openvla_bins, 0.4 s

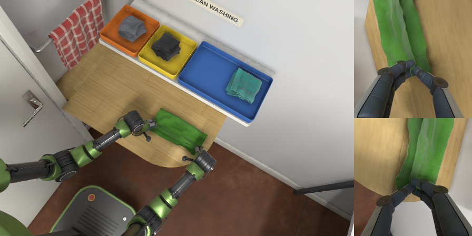R 106 168 1305, -1 -37 93, 15 -92 -36, 0, tips 0 -4 145, 12 4 147, -12 4 147. L -128 40 1324, 48 -8 87, -67 61 42, 0, tips 0 4 146, 12 -5 147, -12 -5 148. Base. Camera 1284, 11 -36 -93

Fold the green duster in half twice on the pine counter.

127 130 128 127 129 128 0 128 128 128 128 128 128 128 128 128 127 130 128 128 128 128 0 128 128 128 128 128 128 128 128 128 128 128 128
